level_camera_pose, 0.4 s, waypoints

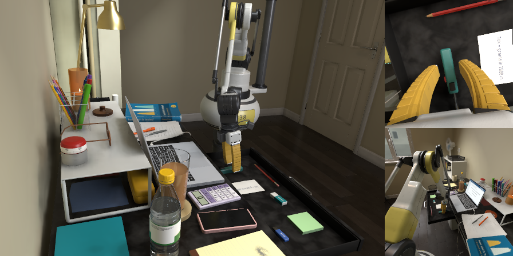R 187 565 1040, 16 98 6, 33 0 -94, 44. Camera 590, 2 37 93, 100 -5 0
R547641510516598506533500406044

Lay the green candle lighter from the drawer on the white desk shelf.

R547646510517598506533500406044
